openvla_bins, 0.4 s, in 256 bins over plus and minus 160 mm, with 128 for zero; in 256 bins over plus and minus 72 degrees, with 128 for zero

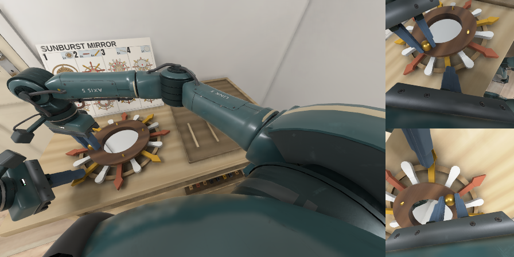R -335 55 425, -1 70 71, -99 -13 12, 24. L -327 131 369, 33 3 94, 67 69 -26, 0. Base. Head -37 46. Camera 1191, 0 -70 -72

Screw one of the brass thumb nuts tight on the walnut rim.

128 128 128 127 175 176 37 128 128 128 128 128 128 1 128 128 128 128 128
